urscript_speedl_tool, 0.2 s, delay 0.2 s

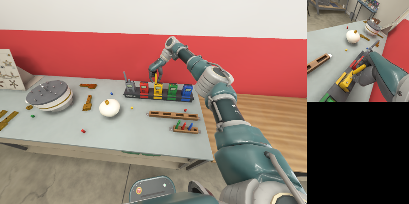R 13 425 535, 2 99 -16, -99 0 -15, 11, tips 15 29 124, 15 66 125, 6 43 74, -10 40 66, -22 39 60. Base. Head -9 50. Camera 1380, 0 77 64, 100 0 0

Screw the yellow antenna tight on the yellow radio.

speedl(in_tool([0.000, 0.000, 0.000, 0.00, 0.00, 0.00]), a=5)
rq_move(247)
set_thumb([0.000, 0.000, 0.000])
set_index([0.001, -0.013, 0.001])
set_middle([0.000, 0.000, 0.000])
set_ring([0.000, 0.000, 0.000])
set_little([0.000, 0.000, 0.000])
set_base([0.000, 0.000, 0.00])
set_head([0.00, 0.00])
